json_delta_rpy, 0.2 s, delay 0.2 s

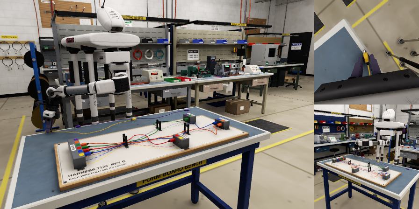R 268 -509 17, -15 -21 -96, -80 60 -1, 21. Base. Camera 1488 -805 437, -71 66 -25, 68 73 -1

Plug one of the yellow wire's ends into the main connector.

{"arm": {"position": {"x": 0.0, "y": 0.0, "z": 3.6}, "grip": 0.00}}
